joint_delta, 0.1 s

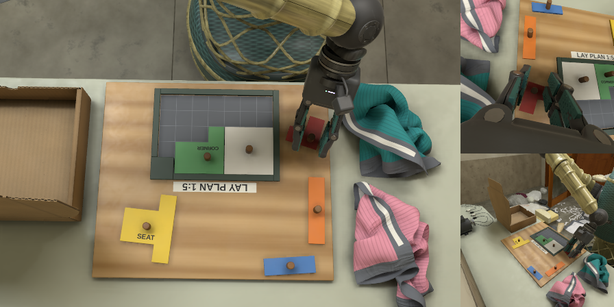R joints 132 19 55 132 76 70 127, 602 -6 46, 57 -16 -80, -28 -96 0, 36. Torso joints 423. Camera 834 -162 911, -23 1 -97, 2 100 1

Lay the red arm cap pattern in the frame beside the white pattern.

R500500500500500500500464
